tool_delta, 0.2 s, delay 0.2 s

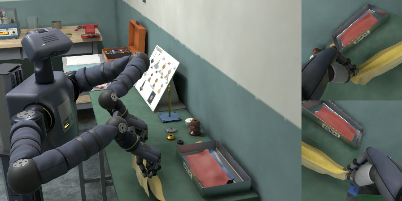R -23 724 1131, -1 100 3, 98 1 21, 0, tips 15 36 125, 24 47 125, 6 51 126, -10 43 56, -22 41 51. L -66 726 1329, -1 100 -3, -98 -1 -20, 0, tips 15 -44 124, 24 -45 124, 6 -50 126, -10 -43 56, -22 -42 51. Base. Camera 843, -1 37 93, 100 2 0

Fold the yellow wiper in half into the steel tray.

R503510466500500500500t507545474i493479489m498478485r500500500l500500500 L500490466500500500500t507460474i492518490m497521486r500500500l501500500 B500500500
